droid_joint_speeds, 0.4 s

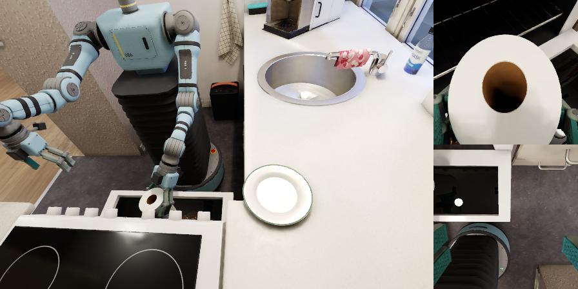R joints 70 0 45 0 -115 0, 553 -213 916, 0 0 -100, 0 -100 0, 120. L joints 32 -3 62 23 -57 -38, 592 101 734, 58 -38 -72, -54 -84 1, 81. Torso joints 278. Camera 914 444 1419, -66 -15 -73, -9 99 -12

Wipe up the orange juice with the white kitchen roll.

[0.00, 0.00, 0.00, 0.00, 0.00, 0.00, 0.00, -0.05, 0.15, 0.11, 0.08, -0.04, 0.07, 0.38, 0.000]
